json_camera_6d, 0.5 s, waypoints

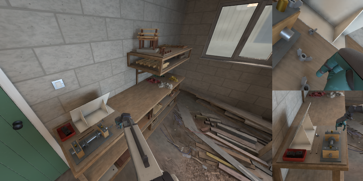R -177 357 989, -1 85 53, -69 -39 61, 30, tips 15 14 122, 15 81 123, 6 36 87, -9 31 78, -18 32 70. Base. Camera 1685, 0 -85 -53
{"arm": {"position": [-0.177, 0.357, 0.989], "rotation": [-0.728, 0.355, -0.587, -0.685, -0.392, 0.614], "gripper": 0.030, "thumb": [0.015, 0.014, 0.122], "index": [0.015, 0.081, 0.123], "middle": [0.006, 0.036, 0.087], "ring": [-0.009, 0.031, 0.078], "little": [-0.018, 0.032, 0.070]}, "base": [0.000, 0.000, 0.000]}

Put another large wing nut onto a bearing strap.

{"arm": {"position": [-0.184, 0.361, 0.992], "rotation": [-0.824, 0.294, -0.484, -0.566, -0.441, 0.696], "gripper": 0.030, "thumb": [0.015, 0.014, 0.122], "index": [0.015, 0.081, 0.123], "middle": [0.007, 0.036, 0.086], "ring": [-0.009, 0.031, 0.078], "little": [-0.018, 0.033, 0.070]}, "base": [0.000, 0.000, 0.000]}
